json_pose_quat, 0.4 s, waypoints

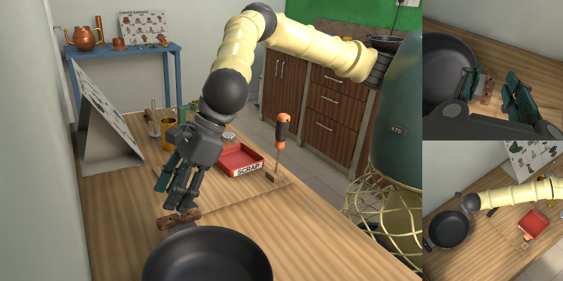R 954 79 142, 49 1 -87, 2 -100 0, 50. Base. Camera 1088 576 531, -36 -81 -46, -92 40 0
{"arm": {"position": [0.954, 0.079, 0.142], "rotation": [0.000, -0.967, -0.010, -0.255], "gripper": 0.050}, "base": [0.000, 0.000, 0.000]}

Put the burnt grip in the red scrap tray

{"arm": {"position": [0.954, 0.079, 0.138], "rotation": [0.000, -0.967, -0.011, -0.255]}}
